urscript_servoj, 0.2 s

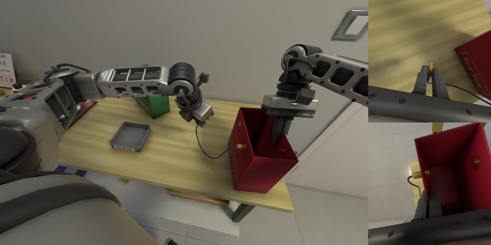R joints 92 -1 -96 47 -75 109 -157, 477 -33 158, -37 -18 -91, -45 89 0, 3. L joints 68 58 -72 122 -118 80 48, 451 200 125, 40 -9 -91, -24 -97 -1, 11. Torso joints 417. Base. Head 33 44. Camera 109 45 474, 61 40 -69, 55 -84 0
servoj([1.6140, -0.0205, -1.6803, 0.8252, -1.3021, 1.9111, -2.7403]) # right
rq_move(249) # right
servoj([1.1914, 1.0064, -1.2572, 2.1255, -2.0630, 1.3879, 0.8458]) # left
rq_move(229) # left
set_torso([0.417])
set_base([0.000, 0.000, 0.0000])
set_head([0.5790, 0.7596])

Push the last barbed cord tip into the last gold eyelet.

servoj([1.6145, -0.0196, -1.6790, 0.8254, -1.3007, 1.9115, -2.7410]) # right
rq_move(255) # right
servoj([1.2047, 1.0102, -1.2467, 2.1198, -1.9931, 1.3516, 0.6758]) # left
rq_move(254) # left
set_head([0.5775, 0.7583])
